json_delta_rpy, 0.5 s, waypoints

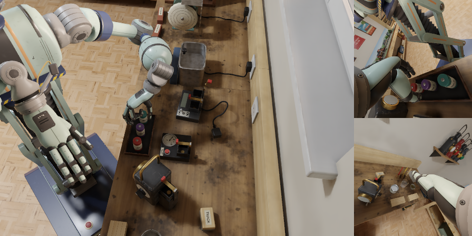R 454 0 1258, 0 0 -100, 100 0 0, 29, tips 55 104 74, 26 141 101, 5 154 102, -18 145 98. L 316 291 976, 31 -13 -94, 37 93 0, 55, tips 15 -12 124, 24 -82 125, 6 -82 125, -10 -41 66. Camera 895 -25 1918, -43 38 -82, 63 78 3

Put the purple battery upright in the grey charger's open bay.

{"right": {"thumb": {"thumb_x": -0.6, "thumb_y": 0.2, "thumb_z": 0.2}, "index": {"index_x": 0.7, "index_y": 1.6, "index_z": -2.8}, "middle": {"middle_x": 0.1, "middle_y": 0.0, "middle_z": 0.1}, "ring": {"ring_x": -0.1, "ring_y": 0.1, "ring_z": -0.1}}, "left": {"position": {"x": -3.3, "y": -5.8, "z": -41.8}, "thumb": {"thumb_x": 0.0, "thumb_y": -0.9, "thumb_z": 0.0}, "index": {"index_x": 0.2, "index_y": 0.6, "index_z": 0.1}, "middle": {"middle_x": 0.0, "middle_y": 0.9, "middle_z": 0.0}, "ring": {"ring_x": 0.0, "ring_y": -0.1, "ring_z": 0.0}}}
